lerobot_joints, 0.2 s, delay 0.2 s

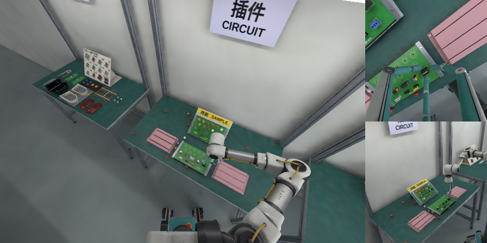R joints 83 54 -99 126 78 -80 -101, 469 -189 849, -2 2 -100, -99 10 2, 29, tips 0 -21 199, 17 11 199, -18 11 199. Torso joints 365. Base. Camera 76 -7 1880, 58 1 -81, 0 -100 0
{"j1.pos": 83.0, "j2.pos": 54.4, "j3.pos": -98.6, "j4.pos": 125.8, "j5.pos": 77.7, "j6.pos": -79.6, "j7.pos": -101.3, "grip.pos": 17, "thumb_x.pos": 0.0, "thumb_y.pos": -21.2, "thumb_z.pos": 198.7, "index_x.pos": 17.1, "index_y.pos": 11.1, "index_z.pos": 198.6, "middle_x.pos": -18.3, "middle_y.pos": 11.3, "middle_z.pos": 199.2, "t1.pos": 364.5, "forward.pos": 0.0, "left.pos": 0.0, "turn_left.pos": 0.0}

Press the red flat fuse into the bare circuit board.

{"j1.pos": 83.4, "j2.pos": 59.5, "j3.pos": -96.0, "j4.pos": 119.2, "j5.pos": 80.9, "j6.pos": -80.3, "j7.pos": -93.9, "grip.pos": 19, "thumb_x.pos": 0.0, "thumb_y.pos": -23.3, "thumb_z.pos": 199.2, "index_x.pos": 20.2, "index_y.pos": 11.4, "index_z.pos": 198.8, "middle_x.pos": -19.8, "middle_y.pos": 11.4, "middle_z.pos": 199.1, "t1.pos": 364.5, "forward.pos": 0.0, "left.pos": -0.1, "turn_left.pos": 0.0}
